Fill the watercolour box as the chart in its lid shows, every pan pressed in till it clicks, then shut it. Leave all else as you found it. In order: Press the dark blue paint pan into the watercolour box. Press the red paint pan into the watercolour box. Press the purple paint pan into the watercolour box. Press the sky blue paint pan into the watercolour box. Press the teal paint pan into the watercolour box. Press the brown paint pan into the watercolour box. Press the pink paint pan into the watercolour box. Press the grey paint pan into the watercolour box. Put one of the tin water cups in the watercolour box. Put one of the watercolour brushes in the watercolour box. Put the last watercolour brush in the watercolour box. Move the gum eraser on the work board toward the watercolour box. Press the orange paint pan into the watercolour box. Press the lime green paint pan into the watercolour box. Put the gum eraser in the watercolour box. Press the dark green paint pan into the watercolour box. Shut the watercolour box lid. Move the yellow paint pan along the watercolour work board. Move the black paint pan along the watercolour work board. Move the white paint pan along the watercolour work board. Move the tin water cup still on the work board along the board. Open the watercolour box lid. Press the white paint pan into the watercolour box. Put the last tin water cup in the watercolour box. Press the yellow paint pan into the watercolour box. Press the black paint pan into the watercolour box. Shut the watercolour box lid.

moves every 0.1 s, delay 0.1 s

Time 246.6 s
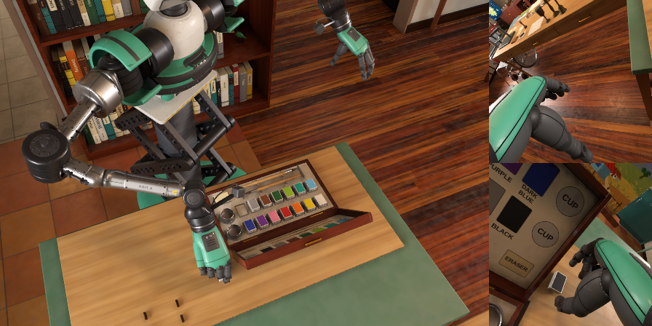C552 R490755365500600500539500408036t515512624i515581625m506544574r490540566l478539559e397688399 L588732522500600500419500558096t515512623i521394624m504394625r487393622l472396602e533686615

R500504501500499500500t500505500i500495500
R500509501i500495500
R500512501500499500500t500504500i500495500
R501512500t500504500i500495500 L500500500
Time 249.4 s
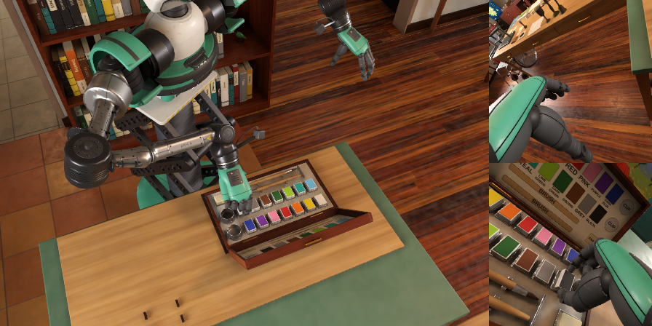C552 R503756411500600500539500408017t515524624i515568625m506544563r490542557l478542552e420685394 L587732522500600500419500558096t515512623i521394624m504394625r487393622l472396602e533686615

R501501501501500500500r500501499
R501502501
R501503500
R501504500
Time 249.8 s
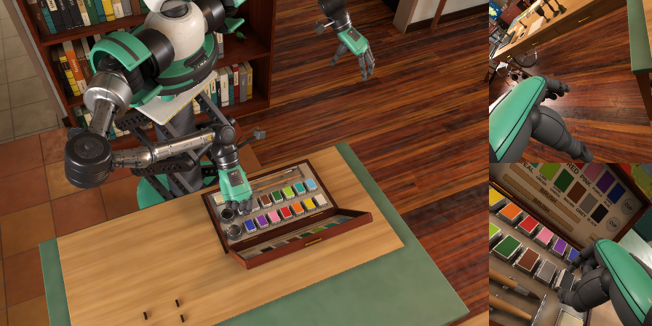C552 R503756411500600501539501408017t515524624i515568625m506545563r490542556l478542551e420685394 L588732522500600500419500558096t515512623i521394624m504394625r487393622l472396602e533686615

R500504500
R500503500
R499502500
hold
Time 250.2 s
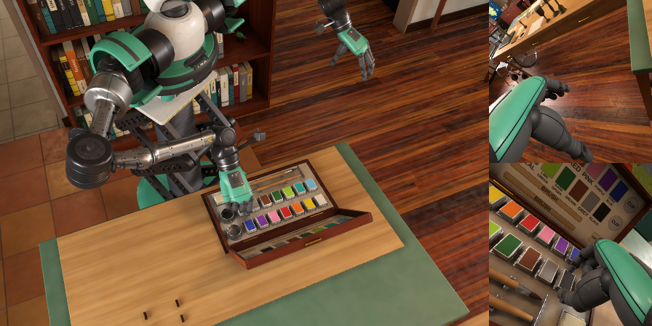C552 R503758411500600501539501408017t515524624i515568625m506545563r490543556l478542551e421686394 L588732522500600500419500558096t515512623i521394624m504394625r487393622l472396602e533686615

R500500500
hold
Rt501517496i503484496
R500501500t501520494i503481494
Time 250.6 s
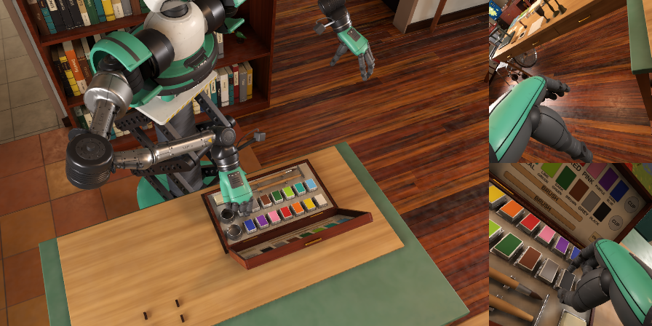C552 R503758411500600501539501408017t515524624i515567625m506545563r490543556l478542551e421686394 L588732522500600500419500558096t515512623i521394624m504394625r487393622l472396602e533686615

R500502500t501521494i503480494
R500504500t502522494i503479494
R500506500r500501500
R499508500501500501500
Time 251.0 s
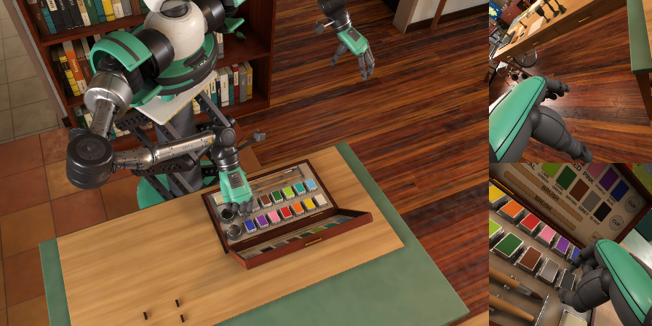C552 R503758411500600501539500408017t514524624i515567625m506545563r490543556l478542551e421686393 L587732522500600500419500558096t515512623i521394624m504394625r487393622l472396602e533686615

R499510500
R499512500
R499514500
R500500499500500500500
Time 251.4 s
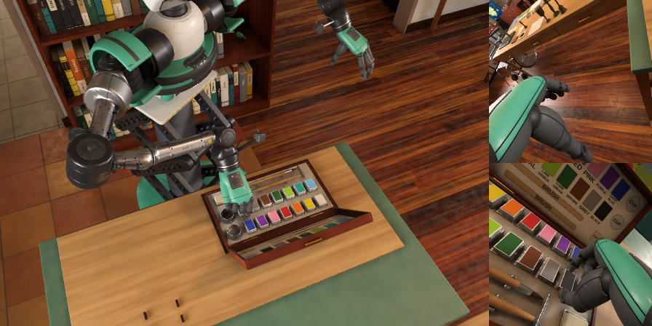C552 R503759411501600501539500408017t514524624i515567625m506545563r490543556l478542551e421686393 L587732522500600499419500558096t515512623i521394624m504394625r487393622l472396602e533686615

R500500499
hold
hold
hold
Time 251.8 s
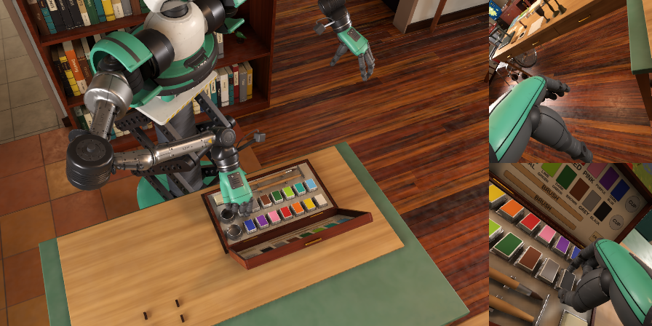C552 R503758411500600501539500408017t514524624i515567625m506545563r490543556l478542551e421686393 L587732522500600500419500558096t515512623i521394624m504394625r487393622l472396602e533686615

hold
R500500500501500501500t502516497i502485496
R500498500t500505499i500496499
R500498499t500499500i500501500
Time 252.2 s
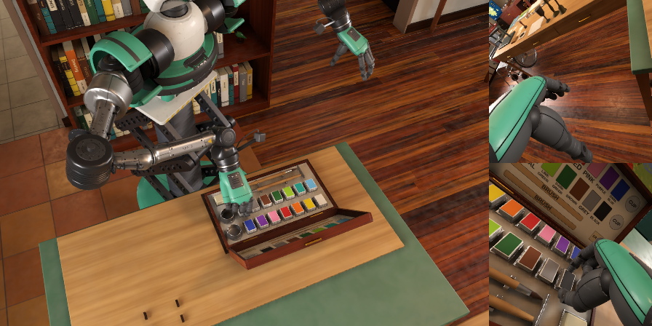C552 R503758411500600501539501408018t514523624i515567626m506545563r490543556l478542551e421686393 L588732522500600500419500558096t515512623i521394624m504394625r487393622l472396602e533686615

R501496499t500499500i500501500
R501487499t500499500i500502500
R500476499t500499500i500502500
R500461500t500495500i500507500m500499502r500499502l500499501
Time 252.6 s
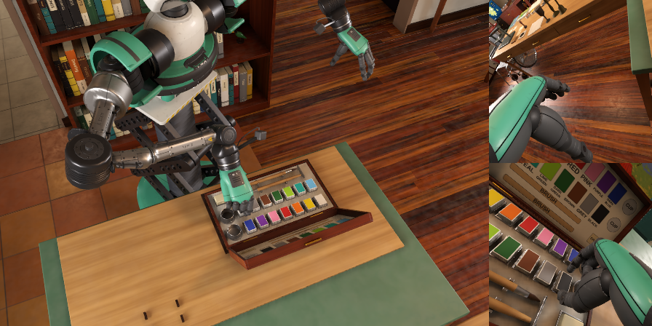C552 R504753410500600501539501408021t514521624i515569626m506545563r490543556l478542551e420685394 L588732522500600500419500558096t515512623i521394624m504394625r487393622l472396602e533686615

R500449500500499500500t500496500m500499506r500497503l500498503e491483502
R500443500t501498500r500496505l501498506e493480503
R501442499m500500506r500499506l501499503e495482503
R506445493500499501500m500500506r500500505e500483503
